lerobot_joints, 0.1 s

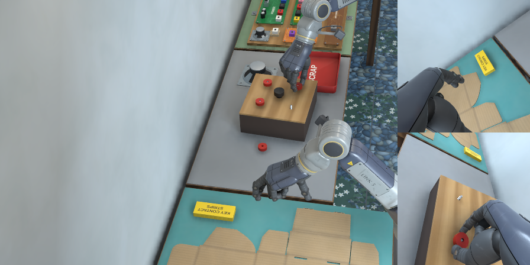R joints 56 87 -93 97 100 -53 -23, 490 -154 97, 0 -1 -100, 51 86 -1, 11, tips 17 29 124, 16 65 125, 6 44 64, -10 41 57, -21 41 52. L joints 61 56 -44 102 47 -98 8, 500 357 163, 0 0 -100, -100 0 0, 96, tips 15 12 123, 23 -106 124, 6 -106 125, -10 -40 66, -21 -39 60. Torso joints 513. Base. Camera 424 1342 1288, 19 -71 -67, -98 -17 -10
{"right_j1.pos": 56.1, "right_j2.pos": 86.9, "right_j3.pos": -93.1, "right_j4.pos": 97.1, "right_j5.pos": 99.8, "right_j6.pos": -52.8, "right_j7.pos": -22.9, "right_grip.pos": 11, "right_thumb_x.pos": 16.9, "right_thumb_y.pos": 28.7, "right_thumb_z.pos": 124.0, "right_index_x.pos": 15.8, "right_index_y.pos": 64.7, "right_index_z.pos": 125.2, "right_middle_x.pos": 6.4, "right_middle_y.pos": 43.9, "right_middle_z.pos": 64.0, "right_ring_x.pos": -9.6, "right_ring_y.pos": 40.9, "right_ring_z.pos": 56.9, "right_little_x.pos": -21.5, "right_little_y.pos": 40.9, "right_little_z.pos": 52.1, "left_j1.pos": 60.7, "left_j2.pos": 55.7, "left_j3.pos": -43.7, "left_j4.pos": 101.7, "left_j5.pos": 46.7, "left_j6.pos": -97.8, "left_j7.pos": 7.6, "left_grip.pos": 100, "left_thumb_x.pos": 15.1, "left_thumb_y.pos": 12.3, "left_thumb_z.pos": 123.0, "left_index_x.pos": 23.2, "left_index_y.pos": -105.5, "left_index_z.pos": 124.3, "left_middle_x.pos": 5.9, "left_middle_y.pos": -106.2, "left_middle_z.pos": 125.3, "left_ring_x.pos": -10.3, "left_ring_y.pos": -39.9, "left_ring_z.pos": 66.3, "left_little_x.pos": -21.3, "left_little_y.pos": -38.9, "left_little_z.pos": 60.0, "t1.pos": 513.2, "forward.pos": 0.0, "left.pos": 0.0, "turn_left.pos": 0.0}

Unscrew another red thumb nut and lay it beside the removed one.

{"right_j1.pos": 50.6, "right_j2.pos": 80.3, "right_j3.pos": -84.7, "right_j4.pos": 85.1, "right_j5.pos": 108.4, "right_j6.pos": -70.4, "right_j7.pos": -52.5, "right_grip.pos": 0, "right_thumb_x.pos": 15.8, "right_thumb_y.pos": 42.1, "right_thumb_z.pos": 120.0, "right_index_x.pos": 17.1, "right_index_y.pos": 53.5, "right_index_z.pos": 122.1, "right_middle_x.pos": 6.3, "right_middle_y.pos": 44.6, "right_middle_z.pos": 62.8, "right_ring_x.pos": -10.6, "right_ring_y.pos": 41.9, "right_ring_z.pos": 55.9, "right_little_x.pos": -21.4, "right_little_y.pos": 41.6, "right_little_z.pos": 51.4, "left_j1.pos": 60.5, "left_j2.pos": 56.1, "left_j3.pos": -43.5, "left_j4.pos": 101.6, "left_j5.pos": 46.9, "left_j6.pos": -98.0, "left_j7.pos": 7.7, "left_grip.pos": 100, "left_thumb_x.pos": 15.1, "left_thumb_y.pos": 12.0, "left_thumb_z.pos": 123.1, "left_index_x.pos": 23.3, "left_index_y.pos": -105.6, "left_index_z.pos": 124.3, "left_middle_x.pos": 6.0, "left_middle_y.pos": -106.2, "left_middle_z.pos": 125.3, "left_ring_x.pos": -10.4, "left_ring_y.pos": -39.9, "left_ring_z.pos": 66.7, "left_little_x.pos": -21.7, "left_little_y.pos": -38.7, "left_little_z.pos": 60.2, "t1.pos": 511.1, "forward.pos": 0.0, "left.pos": 0.0, "turn_left.pos": 0.0}
